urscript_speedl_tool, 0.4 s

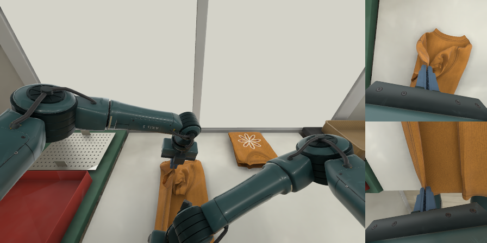R -56 528 129, -36 93 0, 93 36 0, 3. L -32 465 387, -22 96 15, 97 22 6, 3. Base. Head 0 35. Camera 1357, 0 57 82, 100 0 0

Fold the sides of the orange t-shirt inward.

speedl(in_tool([-0.001, 0.033, -0.003, 0.19, 0.00, 0.00]), a=5) # right
rq_move(254) # right
speedl(in_tool([-0.009, 0.087, 0.016, 0.14, 0.08, -0.08]), a=5) # left
rq_move(252) # left
set_base([0.000, 0.000, 0.000])
set_head([0.00, 0.00])
